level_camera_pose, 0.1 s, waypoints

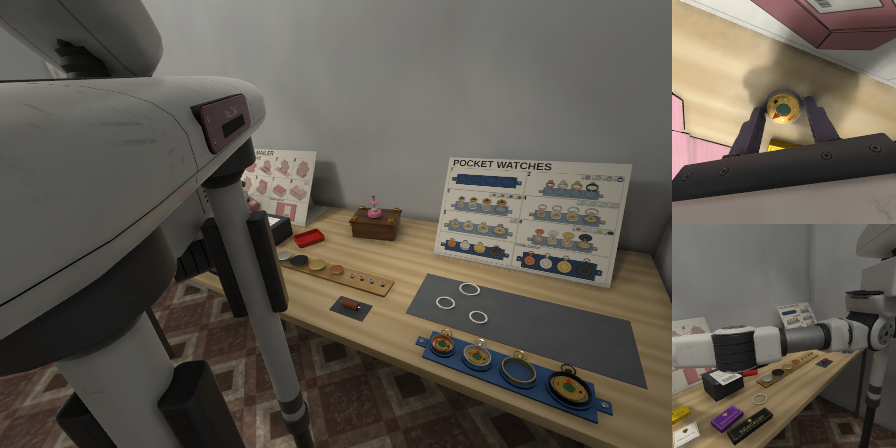R -474 530 1187, 0 100 0, 100 0 1, 49. Base. Camera 548, -5 45 89, 99 11 0
R382633547500600500600500501049 B500500500

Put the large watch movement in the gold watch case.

R382632547500600500600500501035
